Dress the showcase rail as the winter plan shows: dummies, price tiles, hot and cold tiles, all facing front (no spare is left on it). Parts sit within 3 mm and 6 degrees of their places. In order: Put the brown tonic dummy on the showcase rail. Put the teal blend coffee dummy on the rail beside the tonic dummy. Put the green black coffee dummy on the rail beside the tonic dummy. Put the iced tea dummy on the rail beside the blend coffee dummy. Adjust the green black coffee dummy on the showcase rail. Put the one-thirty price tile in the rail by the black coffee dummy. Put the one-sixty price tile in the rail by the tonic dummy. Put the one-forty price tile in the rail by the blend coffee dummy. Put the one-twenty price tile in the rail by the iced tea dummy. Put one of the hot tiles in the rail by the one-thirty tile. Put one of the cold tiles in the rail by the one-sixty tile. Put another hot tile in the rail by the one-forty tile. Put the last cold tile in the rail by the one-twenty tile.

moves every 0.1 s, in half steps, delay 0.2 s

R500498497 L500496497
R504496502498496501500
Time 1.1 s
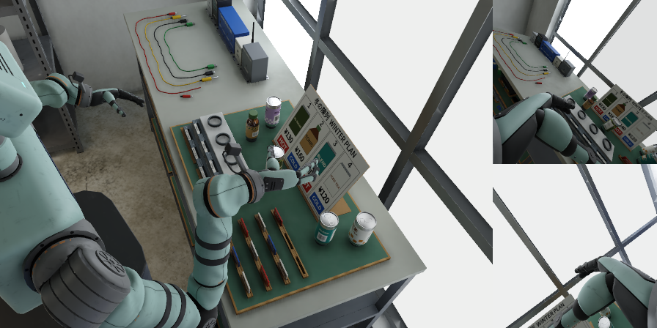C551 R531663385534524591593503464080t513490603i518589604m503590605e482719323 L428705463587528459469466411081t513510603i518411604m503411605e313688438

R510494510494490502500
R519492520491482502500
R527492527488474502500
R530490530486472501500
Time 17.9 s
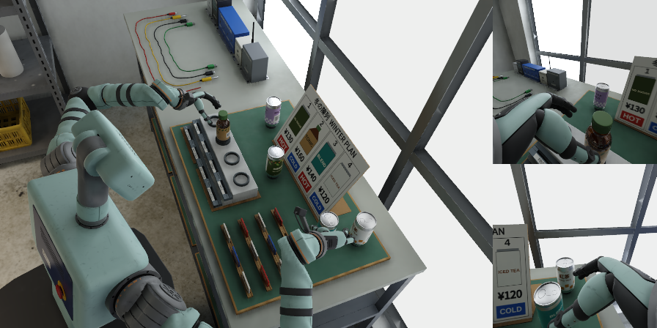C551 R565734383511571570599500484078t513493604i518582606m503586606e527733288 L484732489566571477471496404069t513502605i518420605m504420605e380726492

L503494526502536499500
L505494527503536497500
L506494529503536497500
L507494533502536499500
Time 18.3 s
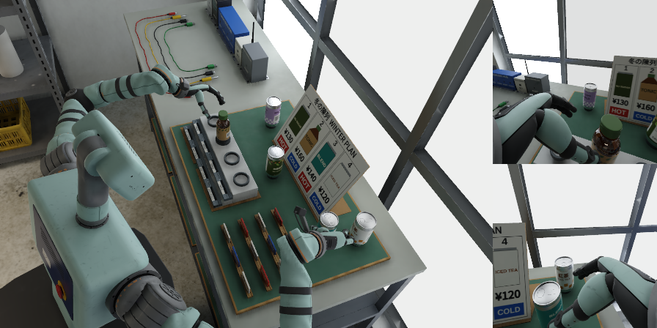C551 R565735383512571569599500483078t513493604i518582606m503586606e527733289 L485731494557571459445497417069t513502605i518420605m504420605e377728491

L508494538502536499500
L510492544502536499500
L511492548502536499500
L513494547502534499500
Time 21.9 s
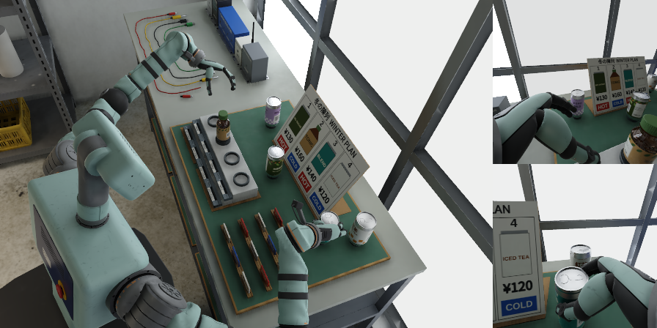C551 R567747396513571569598499483050t514514604i517579607m503573605e528744300 L490730515527570434407500463069t513502605i518420605m504420605e404727492

Ri500499500
R499496498501500502500i500501500
R499492498
R497484500501498502500
R494472502500494500500
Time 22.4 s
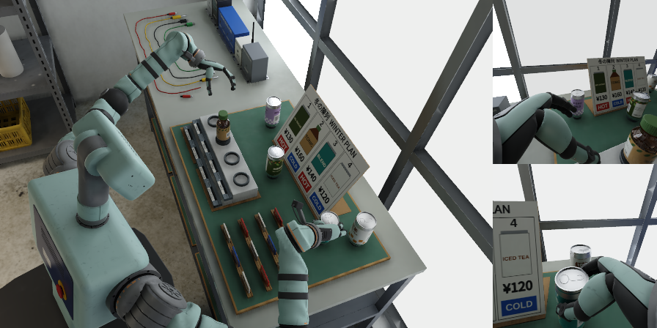C551 R567747396512571570598500483048t513513604i517576607m503573605e528744300 L490730515527570434407500463069t513502605i518420605m504420605e404727492

R488462507500490500500
R472462523500480500500
R459466539500470500500
R450472549502466499500
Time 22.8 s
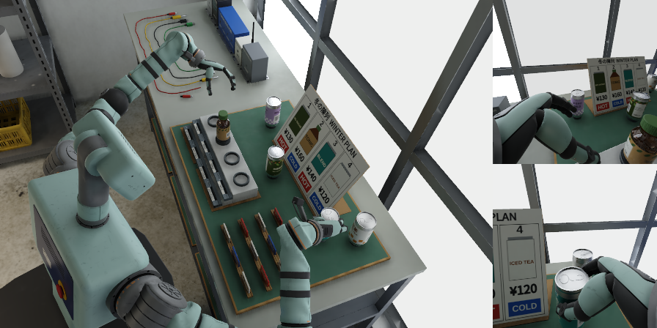C551 R566742397509571570599500487048t513513604i517577607m503573605e530741301 L490730515527571434407500463069t513502605i518420605m504420605e404727492

R445476553502464499500
R445480553501462502500
R445482553501462502500 L497496497
R447482552500462500500
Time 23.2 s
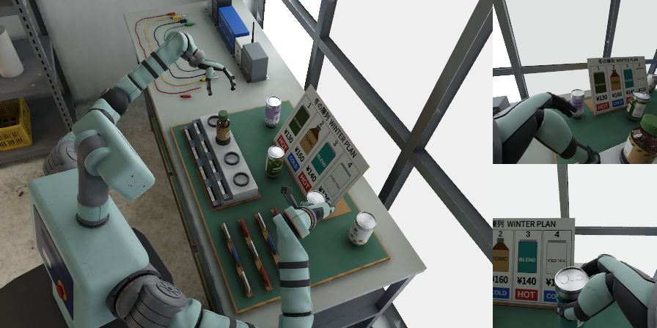C551 R555737408492571570599500511048t513513604i517577607m503573605e532739307 L490730515527571434407500463069t513502605i518420605m504420605e404727492

R448482551500462500500
R448484551500462500500
R448484551503462500500t498512498i500499500m501489499
R448486551503464500500
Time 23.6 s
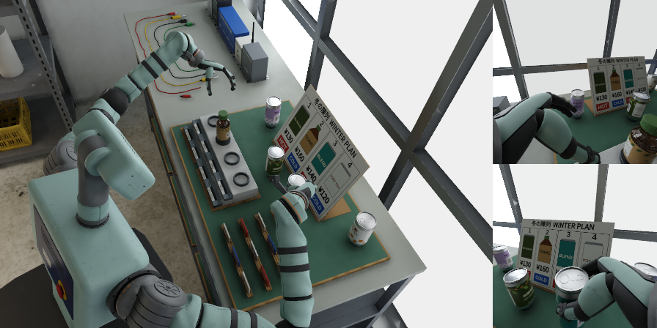C551 R543734419472571565592501539048t513513604i517577607m503573605e533739316 L490730515527571434407500463069t513502605i518420605m504420605e404727492

R450486552500464500500
R450486552500462500500
R448486553501462502500e492502569
R445486553501464502500e487502573
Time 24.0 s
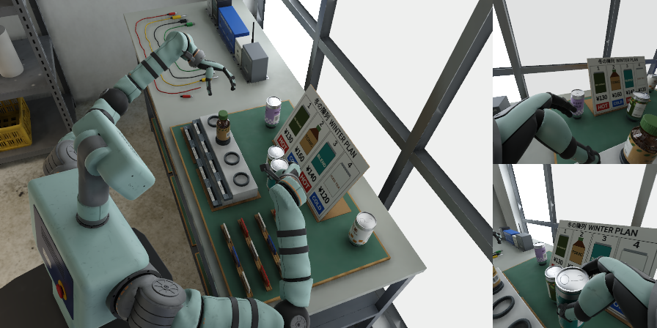C551 R531731431455571555577500563048t512514604i517576607m503573605e534738327 L490730515527571434407500463069t513502605i518420605m504420605e404727492

R447486555500464500500
R445488556502464499500
R443490557502464499500
R442492558500464500500
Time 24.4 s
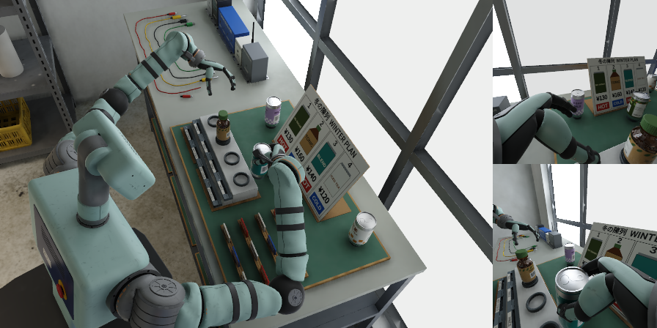C551 R519729443441570539556501583048t512514604i517576607m503573605e532736343 L490730515527571434407500463069t513502605i518420605m504420605e404727492

R443494557501464502500
R450500549501466502500
R458504540502470499500
R474508524502478499500
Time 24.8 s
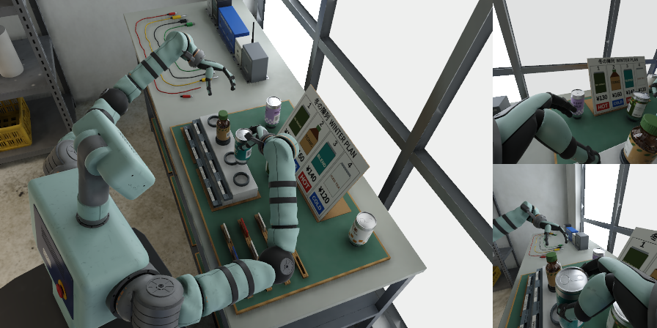C551 R507728456432570521531501595048t512514604i517576607m503573605e526733359 L490730515527570434407500463069t513502605i518420605m504420605e404727492

R488510510501486502500
R496504501t501511498
R497498497502498499500
hold
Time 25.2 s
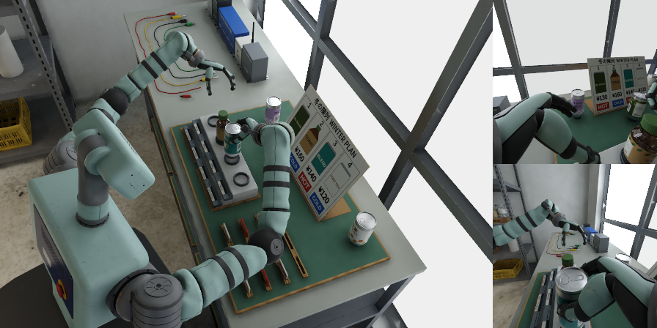C551 R500730463429570509513501599048t512514604i517576607m503573605e521731369 L490730515527570434407500463069t513502605i518420605m504420605e404727492

hold
hold
R500498497
R500500497502502499500
R499504493503504497500
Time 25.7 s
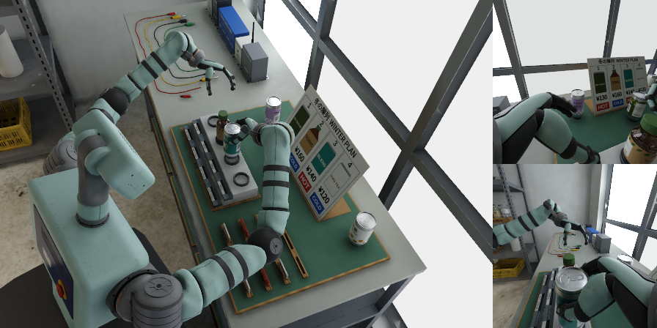C551 R500730463429570508512500599048t513513604i517576607m503573605e521731369 L490730515527570434407500463069t513502605i518420605m504420605e404727492

R498506491505506496500
R499506493505506496500
R501506494
R499508496
